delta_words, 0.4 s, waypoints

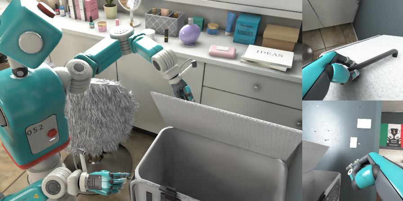R -63 557 452, 84 36 40, 54 -59 -60, 0, tips 14 30 53, 11 32 82, 4 29 49, -7 26 44, -15 26 39. L 125 529 692, 41 47 -79, -28 -75 -59, 1, tips 9 -24 82, 13 -38 83, 3 -33 81, -8 -32 81, -18 -35 73. Camera 1425, 0 59 81, 100 1 0

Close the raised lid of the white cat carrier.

R right 23 down 40 away 11 tipnear 15 ccw 5 tipleft 3t500500500i500500500m500500500r500500501l500499501 L left 30 down 53 near 63 tipaway 9 tipright 4 close 1t505475486i500517492m500503498r499501500l490502499
